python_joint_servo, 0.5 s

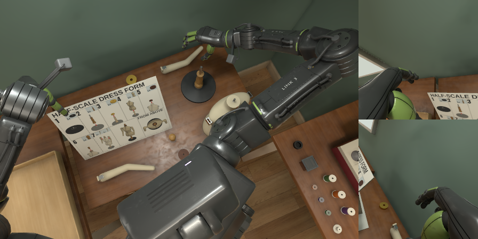R joints 35 123 -74 117 33 25 68, 333 -457 273, 33 29 -90, 91 13 38, 68, tips 15 5 124, 23 88 125, 6 88 125, -10 40 66, -21 40 58. L joints 114 17 -78 91 77 -98 72, 490 7 492, 0 0 -100, -100 0 0, 96, tips 15 12 123, 23 -106 124, 6 -106 125, -10 -40 66, -21 -39 59. Torso joints 466. Base. Camera 69 -40 1109, 17 -19 -97, -79 -61 -1
right.servo_j([0.603, 2.142, -1.297, 2.042, 0.573, 0.442, 1.194])
right.gripper.move(0.068)
right.move_thumb(0.015, 0.005, 0.124)
right.move_index(0.023, 0.088, 0.125)
right.move_middle(0.006, 0.088, 0.125)
right.move_ring(-0.010, 0.040, 0.066)
right.move_little(-0.021, 0.040, 0.058)
left.servo_j([1.984, 0.300, -1.360, 1.595, 1.351, -1.714, 1.256])
left.gripper.move(0.096)
left.move_thumb(0.015, 0.012, 0.123)
left.move_index(0.023, -0.106, 0.124)
left.move_middle(0.006, -0.106, 0.125)
left.move_ring(-0.010, -0.040, 0.066)
left.move_little(-0.021, -0.039, 0.059)
torso.move(0.466)
base.move(0.000, 0.000, 0.000)

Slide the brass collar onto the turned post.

right.servo_j([0.678, 1.630, -1.258, 1.704, 0.380, 0.711, 1.311])
right.move_little(-0.021, 0.040, 0.059)
left.servo_j([1.983, 0.305, -1.359, 1.600, 1.352, -1.714, 1.255])
left.move_little(-0.021, -0.039, 0.060)
